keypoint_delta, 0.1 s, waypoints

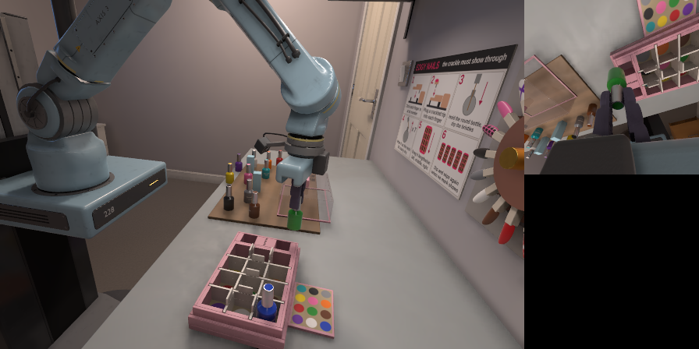R 80 209 431, 0 100 0, -42 -1 -91, 14. Base. Camera 342, 2 36 93, 100 -6 0

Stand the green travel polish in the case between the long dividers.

R484494477494501486506501512 B500500500
